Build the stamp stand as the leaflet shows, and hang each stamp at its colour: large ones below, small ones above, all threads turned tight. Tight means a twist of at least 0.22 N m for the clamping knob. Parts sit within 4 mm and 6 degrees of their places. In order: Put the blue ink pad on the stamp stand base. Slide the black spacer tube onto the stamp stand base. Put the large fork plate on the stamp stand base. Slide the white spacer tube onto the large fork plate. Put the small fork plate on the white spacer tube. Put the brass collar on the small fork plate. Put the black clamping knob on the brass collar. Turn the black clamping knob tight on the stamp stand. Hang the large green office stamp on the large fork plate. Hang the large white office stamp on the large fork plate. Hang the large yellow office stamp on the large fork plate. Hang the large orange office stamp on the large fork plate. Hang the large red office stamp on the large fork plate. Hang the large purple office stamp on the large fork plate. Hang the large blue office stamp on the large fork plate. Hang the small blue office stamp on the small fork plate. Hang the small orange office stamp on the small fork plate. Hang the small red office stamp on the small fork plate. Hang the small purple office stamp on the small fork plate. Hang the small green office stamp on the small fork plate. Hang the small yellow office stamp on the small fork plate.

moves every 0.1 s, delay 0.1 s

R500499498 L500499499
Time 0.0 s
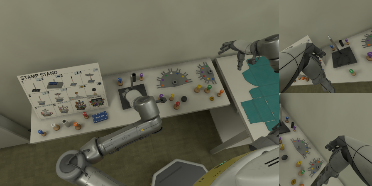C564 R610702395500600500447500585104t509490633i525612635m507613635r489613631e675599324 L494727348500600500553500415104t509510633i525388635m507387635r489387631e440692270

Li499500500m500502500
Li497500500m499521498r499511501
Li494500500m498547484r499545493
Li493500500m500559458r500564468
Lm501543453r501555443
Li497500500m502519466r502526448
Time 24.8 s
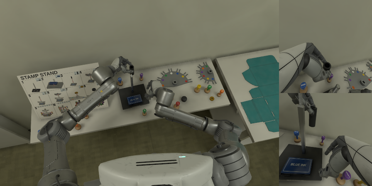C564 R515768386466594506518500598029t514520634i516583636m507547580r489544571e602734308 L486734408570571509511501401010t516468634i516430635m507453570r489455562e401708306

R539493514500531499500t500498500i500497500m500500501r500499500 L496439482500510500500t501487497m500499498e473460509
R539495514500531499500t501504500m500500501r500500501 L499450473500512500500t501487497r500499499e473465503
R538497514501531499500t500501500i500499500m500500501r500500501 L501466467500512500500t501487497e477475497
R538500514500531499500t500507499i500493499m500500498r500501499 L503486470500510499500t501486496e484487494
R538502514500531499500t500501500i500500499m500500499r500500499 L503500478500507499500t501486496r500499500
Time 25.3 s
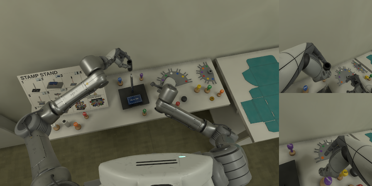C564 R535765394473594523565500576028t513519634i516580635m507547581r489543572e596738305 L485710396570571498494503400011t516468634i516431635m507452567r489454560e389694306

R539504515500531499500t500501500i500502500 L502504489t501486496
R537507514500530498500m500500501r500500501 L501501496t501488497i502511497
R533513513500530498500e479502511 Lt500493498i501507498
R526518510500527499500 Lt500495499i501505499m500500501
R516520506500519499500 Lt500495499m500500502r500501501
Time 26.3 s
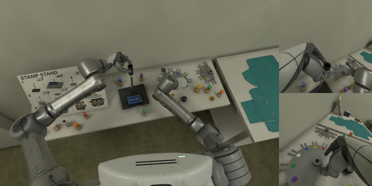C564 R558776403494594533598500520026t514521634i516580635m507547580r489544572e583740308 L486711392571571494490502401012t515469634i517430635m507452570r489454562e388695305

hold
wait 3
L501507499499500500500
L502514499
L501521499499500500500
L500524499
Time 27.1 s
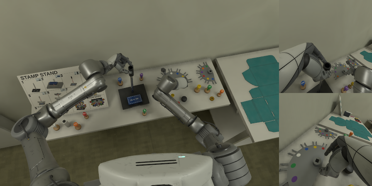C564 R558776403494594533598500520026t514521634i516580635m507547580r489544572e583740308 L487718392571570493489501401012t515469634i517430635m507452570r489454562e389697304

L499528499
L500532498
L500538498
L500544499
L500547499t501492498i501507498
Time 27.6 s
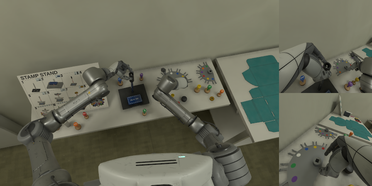C564 R558776403494594533598500520026t514521634i516580635m507547580r489544572e583740308 L487735392571570493489501401012t515469634i517430635m507452570r489454562e393706300

L500548499t501491498i501508498m500500499r500500499
L500548499t501489497i501510497e511515496
L500546499t501488497i501511497m500500498r500499498e511513497
L499542499t501487496i502513496
R500500501 L500536498t501487496
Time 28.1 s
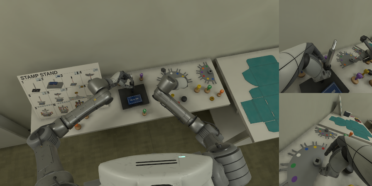C564 R558776403494594533598500520026t514521634i516580635m507547580r489544572e583740308 L487759392571570493489501401011t516468634i516430635m507452568r489453561e398714298

R499505506500501500500 L500526498t501487496
R497509510500501501500 L500517498t501487496
R498507507 L500508499t501487496
R499502502501500500500 Lt500492498i501509498m500499500
Lt500494498i500508498
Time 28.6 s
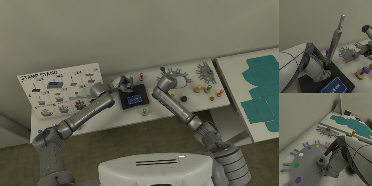C564 R557779406494594534598500519026t514521634i516580635m507547580r489544572e581740310 L487767392571570493490501401011t516467634i517430635m507451568r489453560e401717297

Lt500492498i501509498
R500500500t500502500i500499500 Lt501487497i502514497
R499505504t501505500i500495500 Lt502477492i504523492m500501501r500501501
R498509508t501508500i500492500 Lt502479493i503521493
R498507506t502510500i500490500 L500500499t500493498i500507498m500500501r500500501
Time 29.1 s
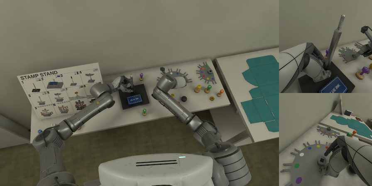C564 R556781408494594534598500519020t514525634i517576635m507547580r489544572e580740311 L487767392571570493490501401009t516467633i517431635m507452568r489454561e401717297

Rt501510500i500489500 Lt500501500i500499500m500499499r500499499
Rt500499500i500497500 Lt500502500i500498500m500499499
Rt500510497i501489496m500500498r500500498
Rt502522492i504477491m500500496r500500497 L500500499t500501500i500499500
Rt502524492r500500497 Lt500503500i500497500
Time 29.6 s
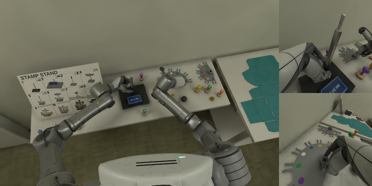C564 R556782409494594534598500519013t515530634i517570635m507547578r489544570e580740311 L487768392571570493490501401014t515469634i517428635m507451568r489453560e401717297

Rt501514496i502487496m500500497r500500497 Lt499505500i500496500
Rt500513496m500500497r500500497 Li500497500m500500501r500501501
Rt501517495i502483494m500500497r500500497 Lm500501506r500502505
Rt500512497i501488497m500500497r500500497 Li500499500m500502508r500503507
Rt500512497m500500497r500501497 Lm500502508r500503507
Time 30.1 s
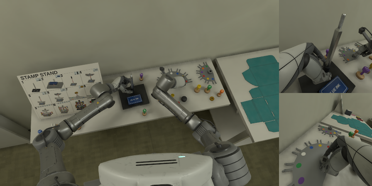C564 R556782409494594534598500519013t515530633i517570635m507547573r489544565e580740311 L487768392571570493490501401020t515474634i517424635m507452573r489455564e401717297

Rt500512497m500500497r500501497 Lt500501501m500500506r500501506
Rt501512497m500500497r500501497 Lm500501504r500500504
Rt501512497m500500497r500501497 Lm500500502
Rt501512497m500501498 Lm500500502
R500497499t501512497m500501498r500501499 L499497499r500500501
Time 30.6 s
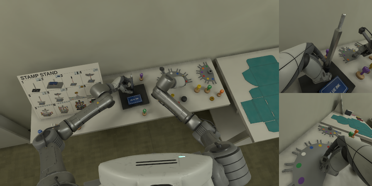C564 R556782409494594534598500519013t515530633i516571635m507547569r489546561e580740311 L487768392571570493490501401021t514475634i517423635m507453579r489456571e401717297

R500488499t500512497r500501499 L495489499
R499477498500498500500t500512497m500501499e505496505 L491479500t500501500i500499500
R495466494500490500500t500514497i502486496e514495502 L491468500t500502500i500498500
R490461490500482500500t500514497e522495498 L493459499500501501500
R485459486500474500500t501517495i503483494e528495495 L496448498500502502500
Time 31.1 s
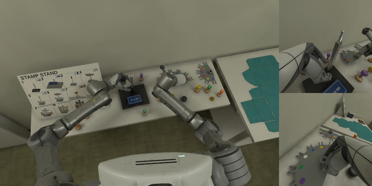C564 R554770407489594533595500531014t515530634i516571635m507549567r489546560e585738311 L483756393570571493490501401023t514477634i517422635m507453580r489456571e395712297

R483459484500470500500t501521493i503480493e531492496 L496440496500502502500
R482458484500468501500t502524492i504477492e533489498 L488439490500502503500
R481458484500468501500t502527490i505475490e532486501 L476445482500502504500
R480458484500468500500t502530488i505472488e530484505 L463462473500503505500
R480458484500468500500t502530489i504471488e528481507 L453478466500504505500
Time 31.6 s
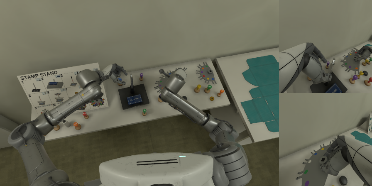C564 R545750399475594523566499576012t515531633i518570635m507549567r489546560e601733310 L474730386565575492487501401024t514477634i517421635m507453580r489456571e381697296

R480458484500467501500t502529489e527478510 L447491462500504505500
R480457485500467501500t502529489e526475513 L446497462500503504500
R481457485500468501500t503529489e523473516 L446502462500503504500
R481457485500468501500t503529489 L446504462500504505500
R480458485499467501500t503529489 L445508464500504505500
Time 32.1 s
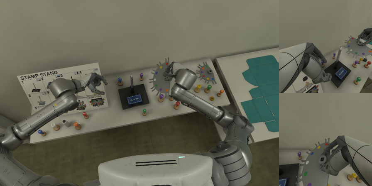C564 R534730390467594506515499599012t515531633i525569635m507549567r489546560e614721316 L447728368558581490482501402024t514477634i517421635m507453580r489456571e362683274

R480457485500467501500t504529489i496471487 L446513466500503505500
R480457485500468501500 L446520469500503505500
R479459486500468501500 L447526472500503505500
R478465490499468501500 L448532476501503504500
R476474494499468501500 L450535479501503504500
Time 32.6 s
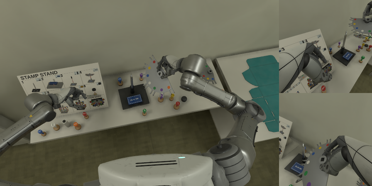C564 R524711382470594487459500591012t515531633i523570635m507549567r489546560e619705328 L419739353551585489477501403024t514477634i517421635m507453580r489456571e354673256

R474488501499468502500 L450536480500502504500
R471500507499468502500t507529488i499471487 L451536480500502505500
R470508511500468501500t507529488 L453535481501502505500
R469511512500468501500t508529488 L457533482501503505500
R469512512500468501500t508530488i504472488 L466525486e501508495
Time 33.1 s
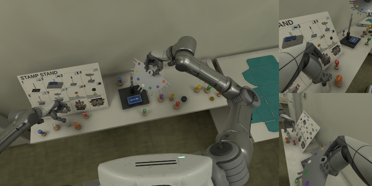C564 R508712386484594470414501550013t515531633i517570635m507549567r489546560e608698341 L393759343544589488473500404024t514477634i517421635m507453580r489456571e353675247

R469511511500468501500t508530489i505473489 L477517490500501502500
R470511511500469501500t508530489i503472488 L489508495
R470511511500469501500t508529489i497470486
R470512510500469501500t509529489 L501499499500500501500
R472511508501470500500t509529489
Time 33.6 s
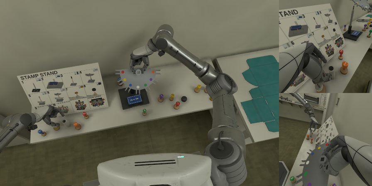C564 R494719391499594465400500502012t515531633i522570635m507549567r489546560e583693354 L388763341543590488473500404024t514477634i517421635m507453580r489456571e353676246

R478508506501477500500t509529489i500471487
R485504504501484500500t510529489 L501498499
R493501502501492500500t510529489
R499499500501497500500t510530489i504472489
R502499499t510530489i504473489
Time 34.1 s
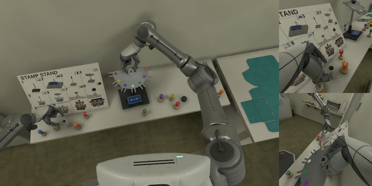C564 R487721393508594467403500476012t515531633i517570635m507549567r489546560e568689358 L388763341542590488472500404024t514477634i517421635m507453580r489456571e353676246

Rt510529489
Rt510529489
Rt510529489
Rt510529489
Rt510529489 L502498500
Rt510529489
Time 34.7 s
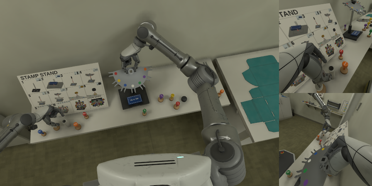C564 R487721393508594467403500476012t515531633i516570635m507549567r489546560e568689358 L388763341542590488473500404024t514477634i517421635m507453580r489456571e353676246

Rt510529489
Rt510529489i505472489
Rt509529489
R502494499t509529489
R503486499t509529489
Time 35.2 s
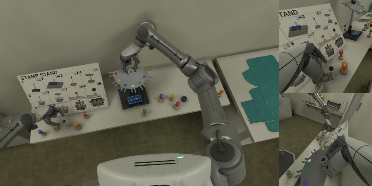C564 R487720393508594467403500476012t515531633i516570635m507549567r489546560e569689358 L388763341542590488472500404024t514477634i517421635m507453580r489456571e353676246

R512479496500503500500t509529489 L501499499
R526478490500506500500t509529489
R542480485500510500500t509529489
R552482482499512501500t509529489
R557486484499514501500t509529489
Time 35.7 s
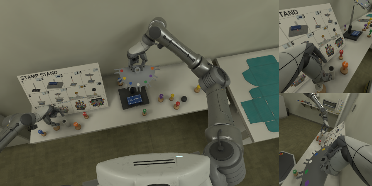C564 R504711387503594467400500491012t515531633i516570635m507549567r489546560e587689355 L388763341542590488472500404024t514477634i517421635m507453580r489456571e353676246

R560493489499515500500t509529489
R558505498499516500500t509529489
R553518509498516500500t509529489
R546530519498514500500t509529489
R538537526499512500500t509529489
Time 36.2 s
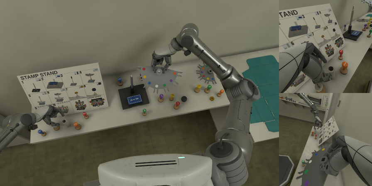C564 R528717390494594466401500515012t515531633i516570635m507549567r489546560e612692341 L388763341542590488473500404024t514477634i517421635m507453580r489456571e353676246

R532540530500511500500t509529489
R530542530500511499500t509529489
R530542530501511499500t509529489
R530542530501511500500t508529489
R527541528501511500500t508529489
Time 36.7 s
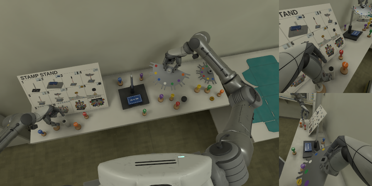C564 R543738405488594467406500534012t515531633i516570635m507549567r489546560e613698337 L388763341542590488472500404024t514477634i517421635m507453580r489456571e353676246

R523542523501510499500t508529489i505472488
R516538515501507499500t508529489
R508529507501505499500t508529489
R502517502t508529489
Rt508529489
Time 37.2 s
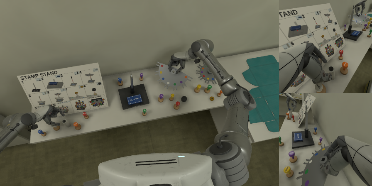C564 R550755413484594469411500545012t515531633i516570635m507549567r489546560e609703337 L388763341542590488472500404024t514477634i517421635m507453580r489456571e353676246

R500500499t508529489
Rt508529489
Rt508529489
R499501497t508529489
R498506494t508529489
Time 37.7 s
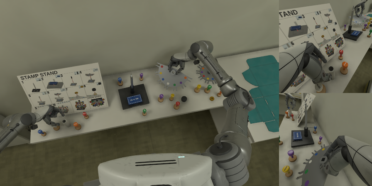C564 R550757413485594470411500545012t515531633i516570635m507549567r489546560e609704336 L388763341542590488473500404024t514477634i517421635m507453580r489456571e353676246

R497512492t508529489
R498515495t508529489
R501516500t508529489
R504515506t508529489
R506514509t508529489
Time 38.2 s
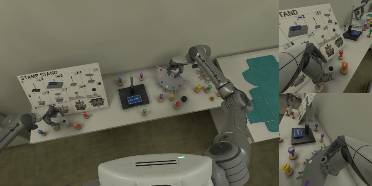C564 R550765413485594469411500545012t515531633i517570635m507549567r489546560e607707336 L388763341542590488473500404024t514477634i517421635m507453580r489456571e353676246

R507513510t508529489
R507514509t508529489
R506515509t508529489
R505516508t508529489
R505517507t508529489
